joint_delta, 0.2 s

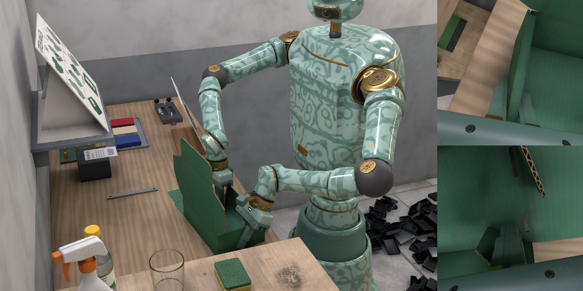R joints 86 4 -109 75 108 -74 88, 468 34 30, -1 12 -99, 7 -99 -12, 0. L joints 66 50 -92 110 53 -77 101, 497 238 24, 50 4 -86, 7 -100 0, 9. Torso joints 350. Base. Camera 982 1260 917, -34 -82 -46, -92 39 -2

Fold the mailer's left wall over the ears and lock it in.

R500498499502499500504500 L495498498496491505503498 B500500500
